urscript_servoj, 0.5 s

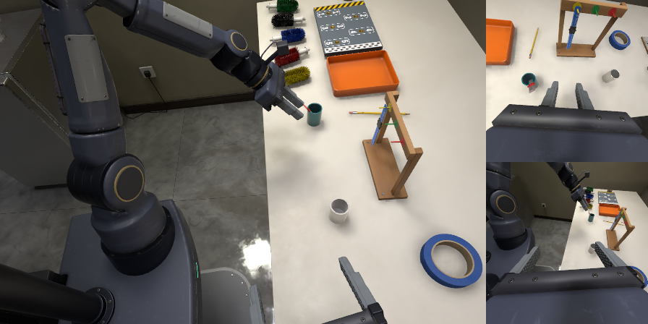R joints 4 13 7 109 43 68 64, 384 -51 334, -8 87 -49, 99 13 8, 110. L joints 62 18 30 111 32 22 99, 475 387 176, 63 -24 -74, -24 -96 10, 34. Torso joints 531. Camera 360 -133 747, -6 56 -82, 98 -11 -15
servoj([0.0692, 0.2220, 0.1236, 1.9035, 0.7520, 1.1923, 1.1123]) # right
rq_move(0) # right
servoj([1.0734, 0.3062, 0.5153, 1.9442, 0.5566, 0.3906, 1.7212]) # left
rq_move(177) # left
set_torso([0.531])

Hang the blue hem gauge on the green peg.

servoj([0.0694, 0.2204, 0.1237, 1.9047, 0.7520, 1.1935, 1.1120]) # right
servoj([0.2870, 0.4434, -0.0442, 1.7449, 0.2233, 0.2392, 2.3754]) # left
